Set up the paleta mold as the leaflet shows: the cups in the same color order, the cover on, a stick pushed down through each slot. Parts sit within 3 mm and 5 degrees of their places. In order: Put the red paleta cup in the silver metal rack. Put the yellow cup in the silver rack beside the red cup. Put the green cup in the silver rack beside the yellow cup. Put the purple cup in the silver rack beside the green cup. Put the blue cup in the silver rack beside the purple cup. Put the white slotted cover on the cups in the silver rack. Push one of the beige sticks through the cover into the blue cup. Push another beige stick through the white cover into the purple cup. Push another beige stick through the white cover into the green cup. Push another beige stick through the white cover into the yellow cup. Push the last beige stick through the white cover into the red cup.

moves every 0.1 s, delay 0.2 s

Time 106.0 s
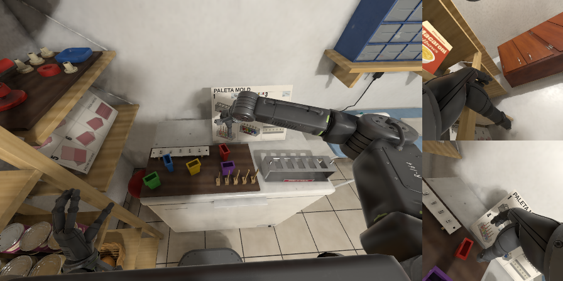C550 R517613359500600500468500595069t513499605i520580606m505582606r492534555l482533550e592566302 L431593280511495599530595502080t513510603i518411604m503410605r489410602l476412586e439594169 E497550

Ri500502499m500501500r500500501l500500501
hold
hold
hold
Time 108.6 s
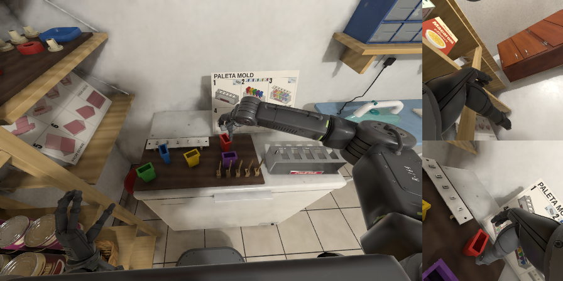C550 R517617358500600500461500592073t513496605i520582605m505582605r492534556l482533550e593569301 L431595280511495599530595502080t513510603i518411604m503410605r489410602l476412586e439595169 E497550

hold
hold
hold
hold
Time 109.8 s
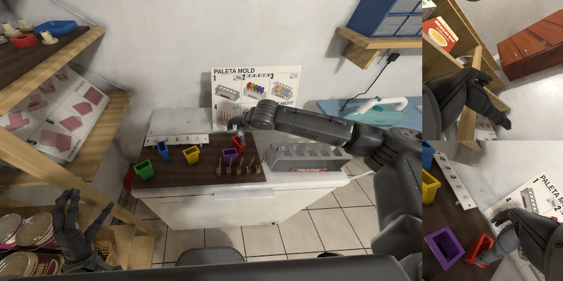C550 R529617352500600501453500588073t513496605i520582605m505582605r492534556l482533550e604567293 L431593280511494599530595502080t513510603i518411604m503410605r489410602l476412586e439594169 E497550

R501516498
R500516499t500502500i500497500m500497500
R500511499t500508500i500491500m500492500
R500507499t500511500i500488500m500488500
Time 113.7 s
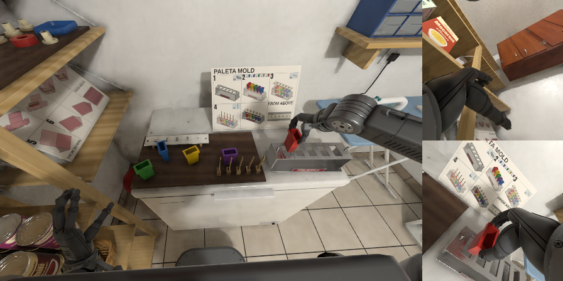C550 R577601340500600501500499600054t512505605i520572606m506572605r491536547l482535543e627554259 L431593280511494599530595502080t513510603i518411604m503410605r489410602l476412586e439594169 E497550

R499531500
R500536500
R500538499500500501500
R499535499
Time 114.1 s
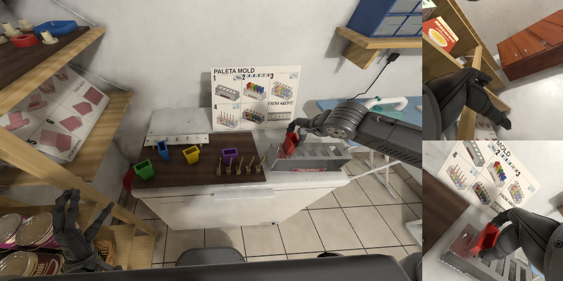C550 R577610340498600499502501600054t512505605i520572606m506572605r491536547l482535543e627556260 L431593280511494599530595502080t513510603i518411604m503410605r489410602l476412586e439594169 E497550

R499528499
R499520499
R500511499
R499505499t501512500i500494500m499494500
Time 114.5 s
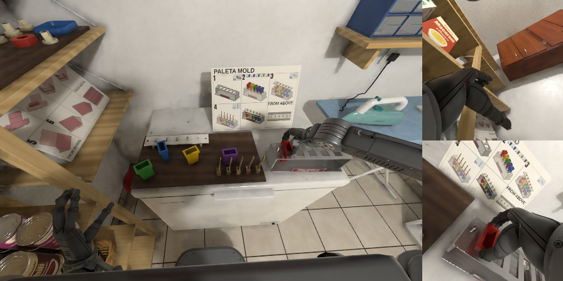C550 R577620340497600499502501600054t512505605i520572606m506572605r491536547l482535543e626559260 L431593280511495599530595502080t513510603i518411604m503410605r489410602l476412586e439594169 E497550

R499502500t500504500i500498500m500498500
R499502500t500499500i500501500m500501500
Rt500499500i500501500
Rt500499500i500502500m500502500
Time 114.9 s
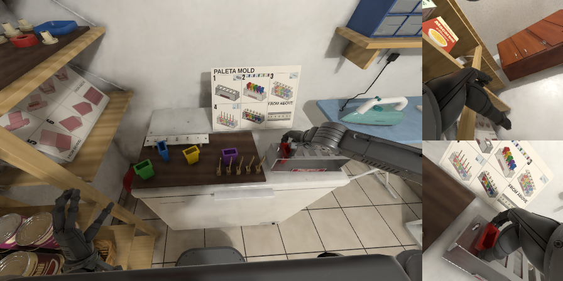C550 R577622340497600500502501600056t512504604i520573606m505573605r491536547l482535543e626560261 L431593280511494599530595502080t513510603i518411604m503410605r489410602l476412586e439594169 E497550

Rt500498500i500503500m500503500
Rt500495500i500506500m500507500r500499501l500500501
Rm500508500r500499504l501498502
Rt500498500m500507500r500499503l500498504
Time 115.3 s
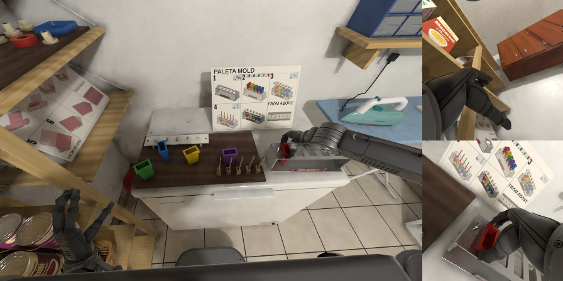C550 R577622340497600500502500600063t512501605i520577606m505576605r491535547l482535543e626560261 L431593280511494599530595502080t513510603i518411604m503410605r489410602l476412586e439594169 E497550

R499498499t500498500i500503500m500505500r500499506l500499503
R499489499i500503500m500501500
R496479499500499500500l501500501
R484470499500494500500r500500502l501500501e500490504
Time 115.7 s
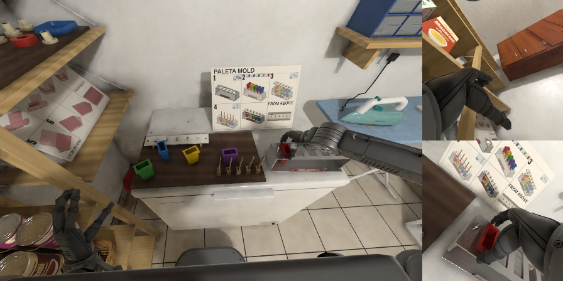C550 R577621339497600500502501600073t512497604i520581606m506583605r491534554l482533547e626560261 L431593280511494599530595502080t513510603i518411604m503410605r489410602l476412586e439594169 E497550

R470467499500487500500l500500501e497493510
R457472499500477499500l500500501e495497516
R450481499500470500500l500500501e492500521
R447489499501465500500l500500501
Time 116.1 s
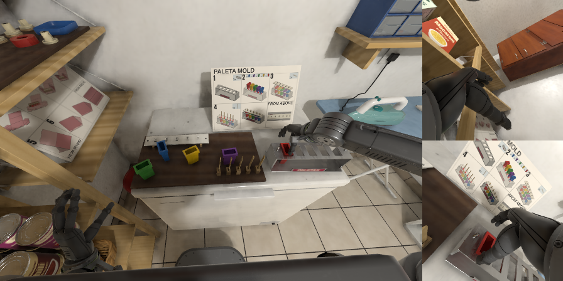C550 R567611339498600499484501599073t512497604i520582606m506583605r491534556l482533548e625557263 L431593280511494599530595502080t513510603i518411604m503410605r489410602l476412586e439594169 E497550

R446494499501463500500l500500501
R446498499501462500500l500500501
R446500499500462501500
R446501499500463501500l501500501
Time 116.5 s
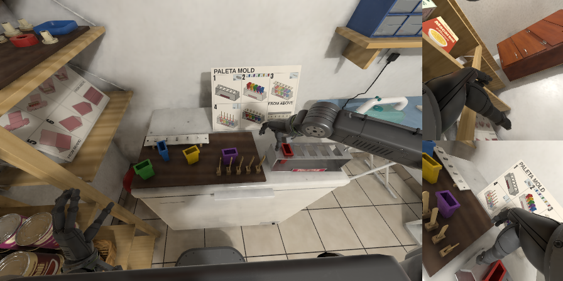C550 R551608339499600499449500586073t512497604i520582606m506583605r491534556l482533549e621558272 L431593280511494599530595502080t513510603i518411604m503410605r489410602l476412586e439594169 E497550

R446501499501463501500
R446501499501463501500
R446501498501463501500
R446501498501463500500
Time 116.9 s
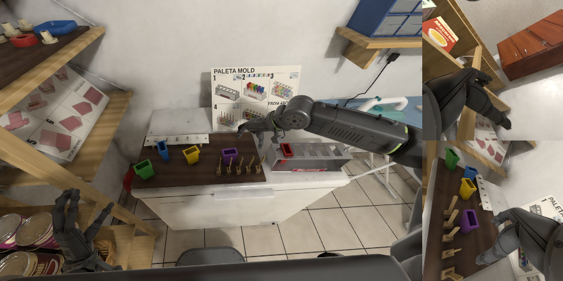C550 R533609339499600499417500555073t512497604i520582606m506583605r491534556l482533550e613561284 L431593280511495599530595502080t513510603i518411604m503410605r489410602l476412586e439594169 E497550

R446501498501463500500e459506537
R446502498501463500500e453505537
R446502498501463501500
R447502498501462501500
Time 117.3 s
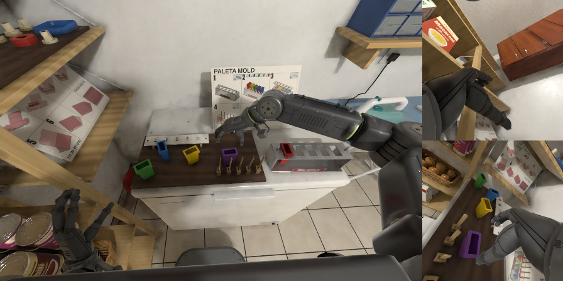C550 R512610339500600499400500508073t512497604i520582606m506583605r491534556l482533550e599563298 L431593280511495599530595502080t513510603i518411604m503410605r489410602l476412586e439594169 E497550

R446503498501463501500
R445505498501465500500
R444507497501470500500
R452509497501479500500
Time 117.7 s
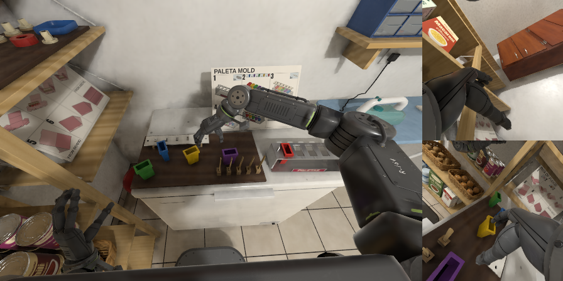C550 R493612339500600499406499465073t512497604i520582606m506583605r491534556l482533550e579567308 L431593280511495599530595502080t513510603i518411604m503410605r489410602l476412586e440594169 E497550

R464511497501488500500
R481508498
R493504499
hold
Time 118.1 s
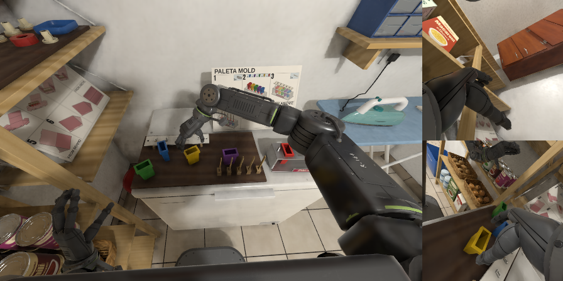C550 R482615338500600499412500452073t512497604i520582606m506583605r491534556l482533550e563569311 L431593280511495599530595502080t513510603i518411604m503410605r489410602l476412586e440594169 E497550

hold
hold
hold
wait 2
R502500498
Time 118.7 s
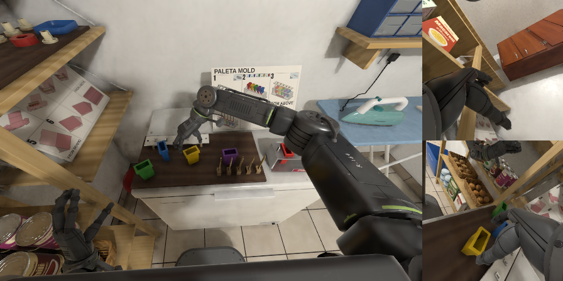C550 R481615338500600500412500452073t512497604i520582606m506583605r491534556l482533550e562569311 L431593280511494599530595502080t513510603i518411604m503410605r489410602l476412586e440594169 E497550

hold
hold
R501499499
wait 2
R501507499500499500500e499500500
R501516498
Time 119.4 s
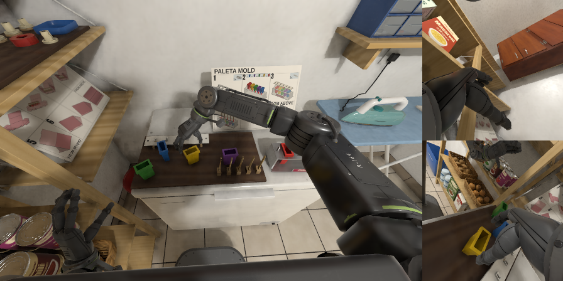C550 R482615338500600500412500452073t512497604i520582606m506583605r491534556l482533550e562569311 L431593280511494599530595502080t513510603i518411604m503410605r489410602l476412586e440594169 E497550

R500521498
R500520498t500503500i500498500m500497500
R500514499t500508500i500492500m500492500
R501508499t500512500i500489500m500488500
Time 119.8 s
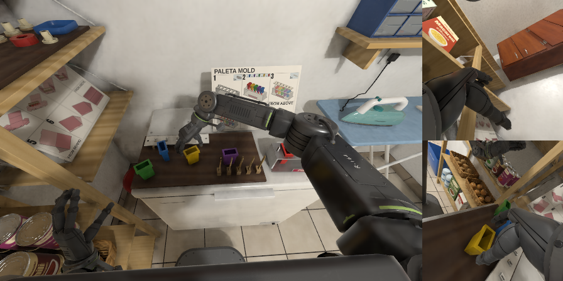C550 R482622338500600500413500451070t512498605i520580606m506581605r491534556l482533550e561571311 L431593280511495599530595502080t513510603i518411604m503410605r489410602l476412586e440594169 E497550

Rt500510500i500490500m500489500
Rt500504500i499500500m500499500
Rt501509500i500499500m500498499r500500498l500500498
Rt501516499i500496500m500495499
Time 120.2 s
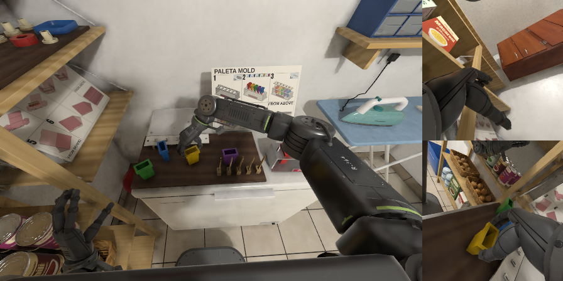C550 R482623338500600500413500451056t512504605i520573606m506573605r491534556l482533550e561573311 L431593280511494599530595502080t513510603i518411604m503410605r489410602l476412586e440594169 E497550

Ri500494500m500493499r500500497
R500498499t500515499i499491500m500491499l501500498
R501489499m499490499r500500498
R502477499501501501500r500500498l501500498
R508460499500506501500m500491499r500500498l500500498
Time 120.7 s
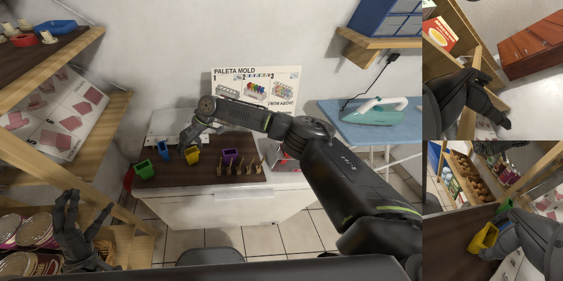C550 R482622338500600500413500451054t513507605i520574606m505574605r492534552l483533547e561572311 L431593280511494599530595502080t513510603i518411604m503410605r489410602l476412586e440594169 E497550

R517449499500513500500e530473501
R531446500500523500500t501516499r500500498l500500498
R543451500500530500500
R553462500499535500500
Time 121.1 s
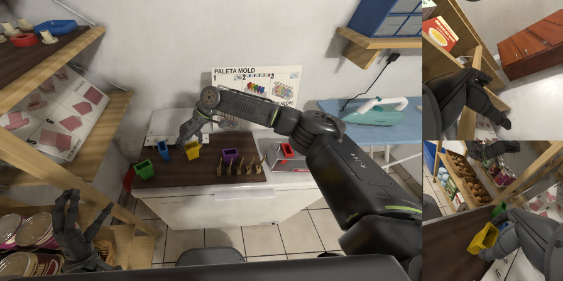C550 R485610338500600500409500459054t513506605i519573606m506573605r492533551l482533545e571565311 L431593280511494599530595502080t513510603i518411604m503410605r489410602l476412586e440594169 E497550

R560472500499537500500t500516499i500492500r500501498l500501499
R565483500499538500500
R567489500499538500500e562487461
R567494500499537500500e556487458
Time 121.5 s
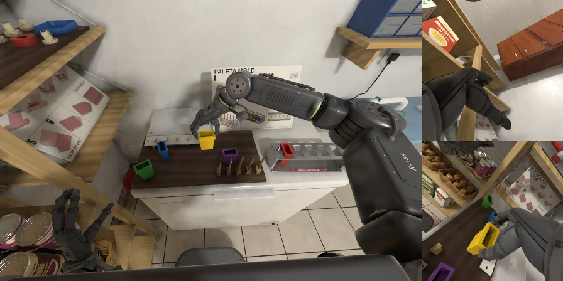C550 R503597338500600501400500500054t512506605i520573606m506573605r492534548l482534543e593558303 L431593280511494599530595502080t513510603i518411604m503410605r489410602l476412586e439594169 E497550

R567496500499537500500
R567497500499537500500
R567498500499538500500
R567498500500538500500
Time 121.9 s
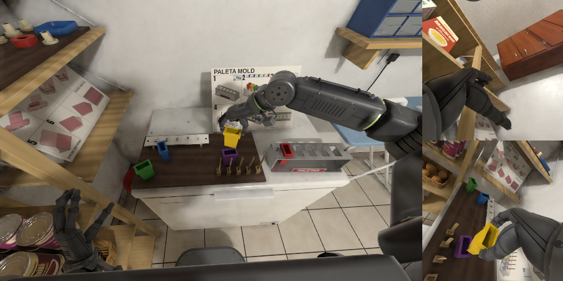C550 R526595339499600500410499543054t512506605i520573606m506573605r492534548l482534543e611555287 L431593280511494599530595502080t513510603i518411604m503410605r489410602l476412586e439594169 E497550

R567498500500538499500
R567497500499538499500
R567498501499538499500
R567499501499538499500
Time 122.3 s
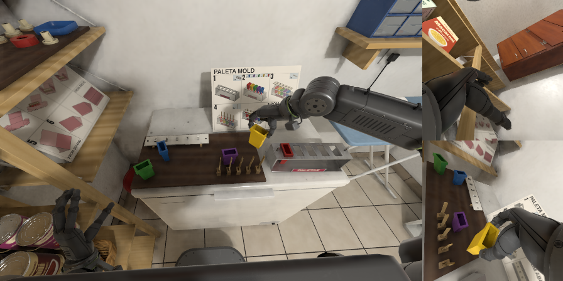C550 R549595339499600501438499579054t512506605i520573606m506573605r492534548l482534543e622553271 L431593280511494599530595502080t513510603i518411604m503410605r489410602l476412586e439594169 E497550

R567501501500537499500
R567506501500533499500
R564511501500527499500
R551517501500518499500
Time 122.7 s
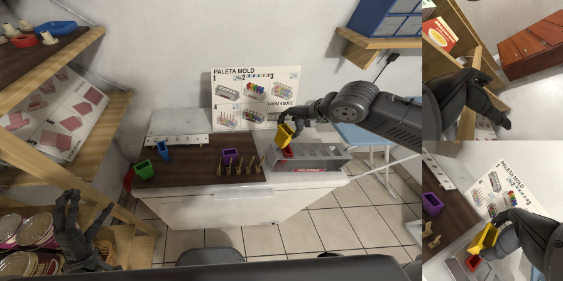C550 R573594339499600500479500598054t512506605i520573606m506573605r492534548l482534543e627552258 L431593280511494599530595502080t513510603i518411604m503410605r489410602l476412586e439594169 E497550

R534519500500510499500t502516499m499492499r500501499l500501500
R516514500
R506507500
hold
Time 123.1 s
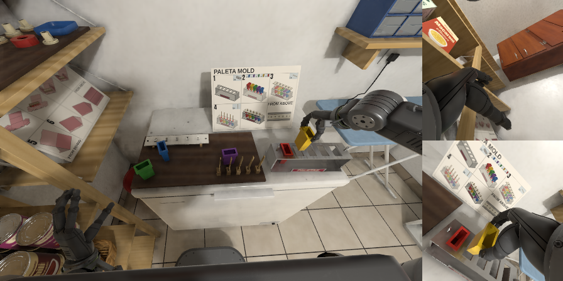C550 R590601340499600500500500600054t513506605i520573606m505573605r492535547l482535543e628552251 L431593280511494599530595502080t513510603i518411604m503410605r489410602l476412586e439594169 E497550

R499500500
hold
hold
hold
R498499500
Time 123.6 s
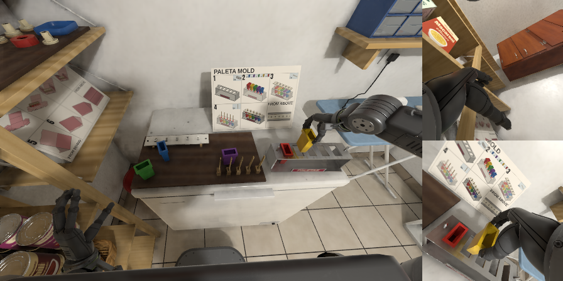C550 R590601340500600500500500600054t513506605i520573606m505573605r492535547l482535543e629552251 L431593280511494599530595502080t513510603i518411604m503410605r489410602l476412586e439594169 E497550

R497499500
hold
hold
hold
R499509498499500501500t500516498m500492499r500501500
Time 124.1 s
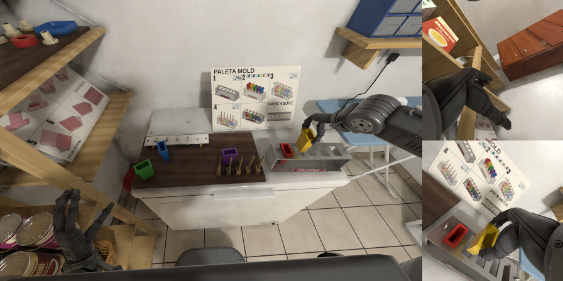C550 R590601340500600500500500600054t513506605i520573606m505573605r492535547l482535543e629552252 L431593280511494599530595502080t513510603i518411604m503410605r489410602l476412586e439594169 E497550

R499519497
R499530497
R499535498
R499537499
R499535499
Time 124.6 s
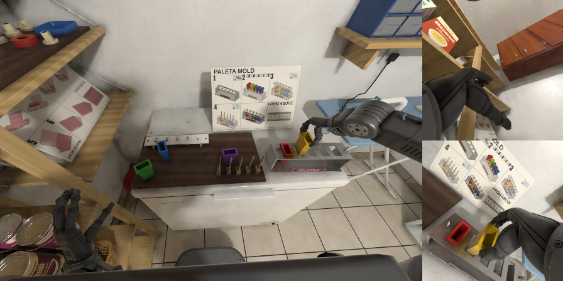C550 R590608339499600499500501600054t512506604i520573606m505573605r492536547l482535543e628554252 L431593280511494599530595502080t513510603i518411604m503410605r489410602l476412586e439594169 E497550

R499527500
R499519499
R499511499
Rt500512500i500494500m500494500
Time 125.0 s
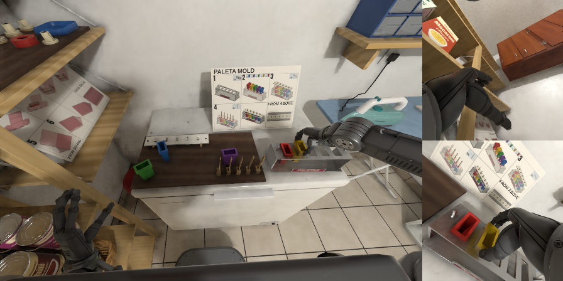C550 R590620339499600499500501600054t512506604i520573606m505573605r492536547l482535543e628556254 L431593280511495599530595502080t513510603i518411604m503410605r489410602l476412586e439594169 E497550

R499502500t500504500i500498500m500498500
R499501500t500499500i500501500m500501500
R499501500t500499500i500502500
Rt500499500i500502500m500502500
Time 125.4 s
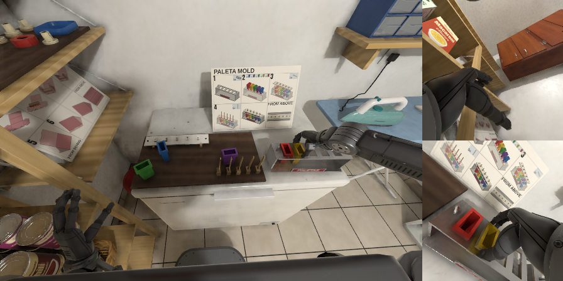C550 R590622339499600500500500600056t512505604i520573606m505574605r492536547l482535543e628556254 L431593280511494599530595502080t513510603i518411604m503410605r489410602l476412586e439594169 E497550

Rt500498500i500502500m500502500
Rt500494500i500506500m500505500r500499501l500500501
Ri500505500r500499504l500499503
Ri500502500r500499503
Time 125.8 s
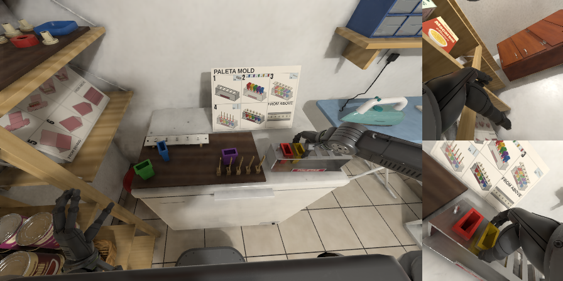C550 R590622339499600500500500600061t512503604i520576606m505576605r492536547l482535543e628556254 L431593280511494599530595502080t513510603i518411604m503410605r489410602l476412586e439594169 E497550

R499498499t500497500i500502500m500503500r500499505l501498503
R499490499r500499504l501499503
R496480499500499500500r500499504l501499502
R486470498500497500500
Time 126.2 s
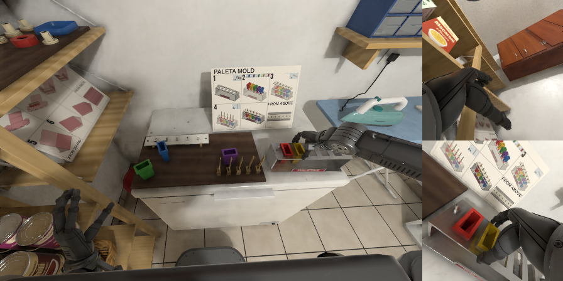C550 R589622339499600499500501600072t512497604i520581606m506581605r492534552l482533547e628556254 L431593280511494599530595502080t513510603i518411604m503410605r489410602l476412586e439594169 E497550

R471466497500494500500l500500501
R452470494500487500500l500500501
R437477493500480500500l500500501e495499523
R427485491500473500500l500500501e492499530
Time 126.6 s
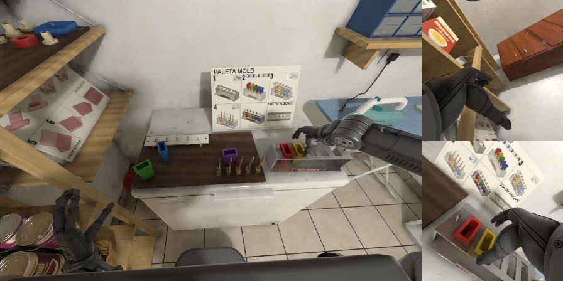C550 R584613339499600500495500600073t512496604i520582606m506582605r492533555l482533549e628555255 L431593280511494599530595502080t513510603i518411604m503410605r489410602l476412586e439594169 E497550

R424491491500468500500
R422496490500466501500
R422499490500465501500
R422500490500465501500
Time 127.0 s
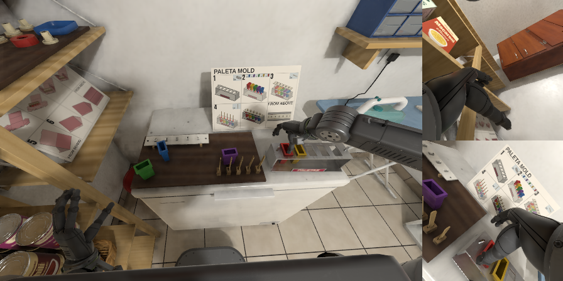C550 R557607336500600500460500591073t512496604i520582606m506582605r492533555l482533550e624555267 L431593280511494599530595502080t513510603i518411604m503410605r489410602l476412586e439594169 E497550

R423500490500464501500
R422499490500464501500e465503550
R422499490501464501500
R422499490501465501500
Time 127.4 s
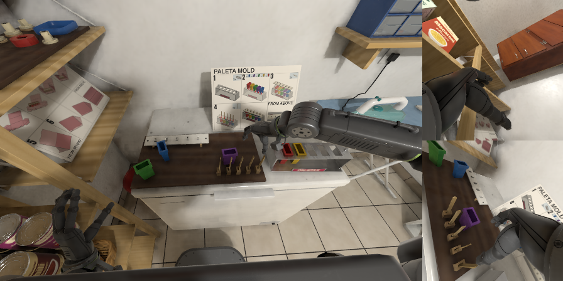C550 R534607333500600499429500571073t512496604i520582606m506582605r492533555l482533550e614557283 L431593280511495599530595502080t513510603i518411604m503410605r489410602l476412586e439594169 E497550

R422500490501465501500
R422500490500465501500
R422500490500465501500
R423500490500465501500e430506535
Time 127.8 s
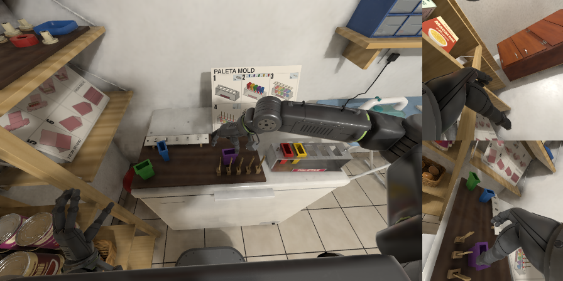C550 R507607330500600499407500536073t512496604i520582606m506582605r492533555l482533550e597559300 L431593280511495599530595502080t513510603i518411604m503410605r489410602l476412586e439594169 E497550

R423499490501465501500e425507529
R423499490501465501500e419506523
R422499489501465501500
R422501489501466501500
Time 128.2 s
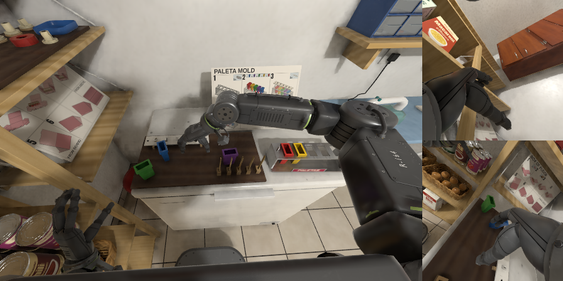C550 R481607327500600499400500494073t512496604i520582606m506582605r492533555l482533550e572561311 L431593280511495599530595502080t513510603i518411604m503410605r489410602l476412586e440594169 E497550

R423504490501468501500
R427509490500474501500e409507487
R434514490500481501500e416500481
R451518492501489501500e437499481
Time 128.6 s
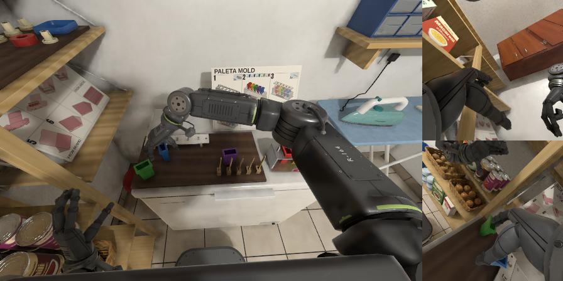C550 R455608324501600499410500456073t512496604i520582606m506582605r492533555l482533550e540564312 L431593280511495599530595502080t513510603i518411604m503410605r489410602l476412586e440594169 E497550

R469519495
R487514498501498501500
R496508499
hold
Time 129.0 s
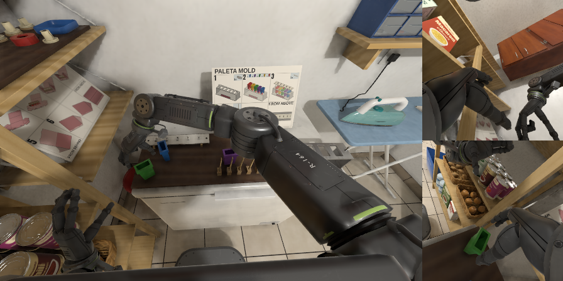C550 R438614321501600499417500443073t512496604i520582606m506582605r492533555l482533550e523565306 L432593280511494599530595502080t513510603i518411604m503410605r489410602l476412586e440594169 E497550

hold
hold
hold
hold
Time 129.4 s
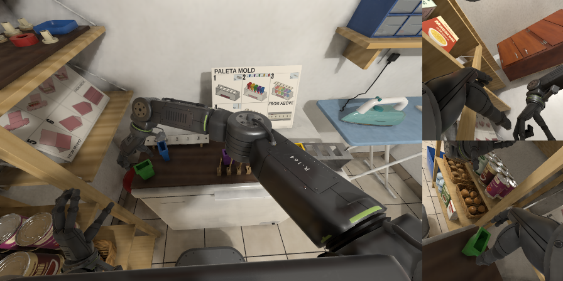C550 R438615321500600499418500443073t512496604i520582606m506582605r492533555l482533550e522565306 L431593280511494599530595502080t513510603i518411604m503410605r489410602l476412586e440594169 E497550

R502499499
R503499499
R503499499
hold
hold
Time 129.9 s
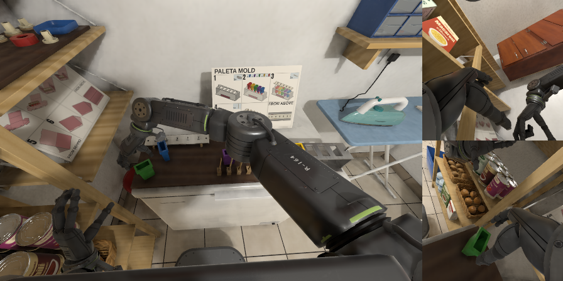C550 R438615321500600499418500443073t512496604i520582606m506582605r492533555l482533550e523565306 L431593280511494599530595502080t513510603i518411604m503410605r489410602l476412586e440594169 E497550

hold
R502508499501500500500
R502516499
R502521499
R501520499t500503500i500499500m500497500
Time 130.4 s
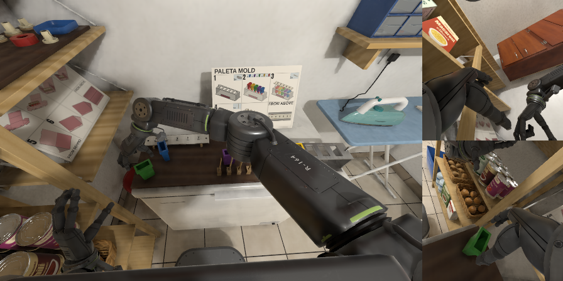C550 R438616321500600500418500443073t512496604i520582606m506582605r492533555l482533550e523566306 L431593280511494599530595502080t513510603i518411604m503410605r489410602l476412586e440594169 E497550

R501514499t500509500i500493500m500492500
Rt500512500i500490500m500488500
R501502499t500510500i500490500m500490500
Rt500501500i500497500m500499500
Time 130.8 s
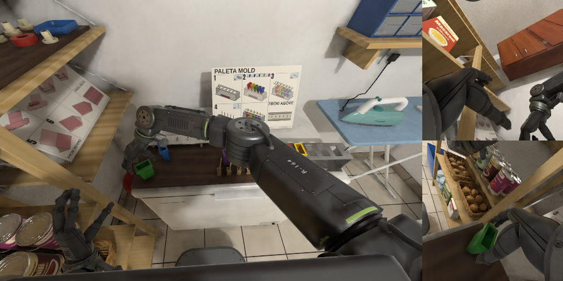C550 R439623321500600500418500443058t512504604i520575606m505574605r492533555l482533550e522569305 L431593280511495599530595502080t513510603i518411604m503410605r489410602l476412586e440594169 E497550

Rt500504500i500501500m500499500
Rt501511500i499499500m500496499r500501499l500500499
Rt501517499i499495500m500493499r500500497l500500498
R501498499i499494500m500492499l501500498
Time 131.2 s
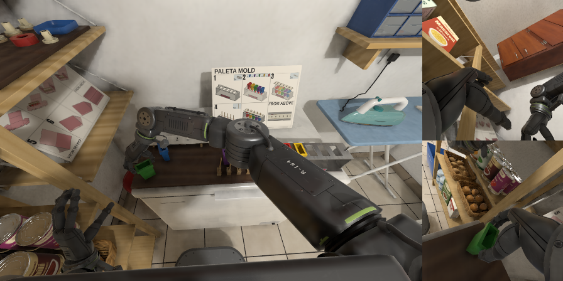C550 R439623322500600500418500443055t513506604i520574606m506573605r492534555l482533549e522570305 L431593280511494599530595502080t513510603i518411604m503410605r489410602l476412586e440594169 E497550

R501490498t500516499i500493500m500490499r500500498l501500498
R502478499500501501500r500500498l501500498
R506460499500503501500i500493500r500500498l500500498e516479511
R511447500500506500500r500500498l500500498e524470514
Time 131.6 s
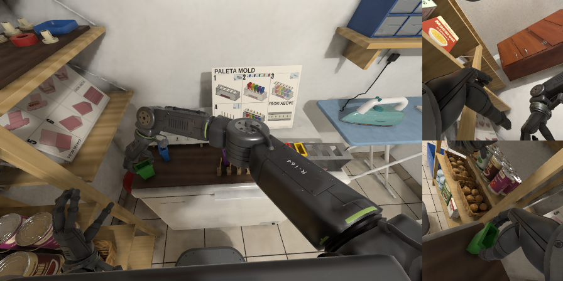C550 R439619321500600500417500444054t512506604i520574606m506573605r492534552l483533547e523568305 L431593280511494599530595502080t513510603i518411604m503410605r489410602l476412586e440594169 E497550

R521441501500511500500e536465518
R531443502500516500500t501516499r499500498l500501498e546466518
R545451504500521500500e560468517
R556459505499524500500e569469512
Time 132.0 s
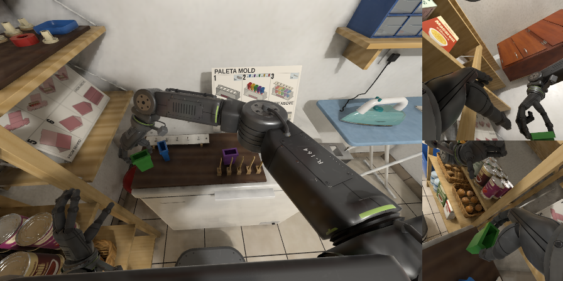C550 R444602322500600501412500453054t512506604i520573606m506573605r492534550l482533545e534558311 L431593280511494599530595502080t513510603i518411604m503410605r489410602l476412586e440594169 E497550

R566472506499527500500r500501499l500501499
R573482507499529500500
R577492507499530500500
R578496507499530500500e581485482
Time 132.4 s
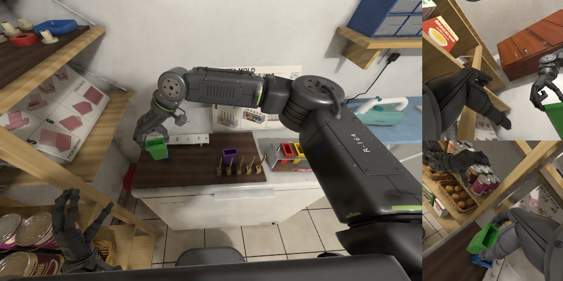C550 R464591324499600502402500482054t512506605i520573606m506573605r492534548l482534543e559548314 L431593280511494599530595502080t513510603i518411604m503410605r489410602l476412586e440594169 E497550

R578499507499530500500r500501499l500501499e578487475
R578500507499530500500e573489469
R578500507499530500500e568495464
R579500508499530499500e564497459
